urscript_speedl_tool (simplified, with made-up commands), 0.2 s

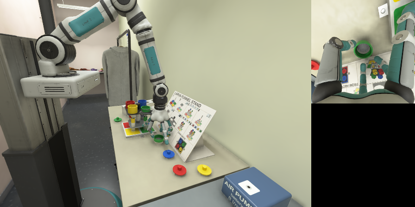R 27 417 708, 0 100 0, 82 0 58, 66, tips 0 -41 147, 111 -36 131, 24 33 147, -24 33 147, -113 -37 129. Base. Camera 473, 1 32 95, 100 -2 0

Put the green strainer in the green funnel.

speedl(in_tool([-0.001, 0.000, 0.023, 0.00, 0.00, 0.00]), a=5)
rq_move(149)
set_thumb([0.000, 0.000, 0.000])
set_index([0.000, 0.000, 0.000])
set_middle([0.000, 0.000, 0.000])
set_ring([0.000, 0.000, 0.000])
set_little([0.000, 0.000, 0.000])
set_base([0.000, 0.000, 0.00])
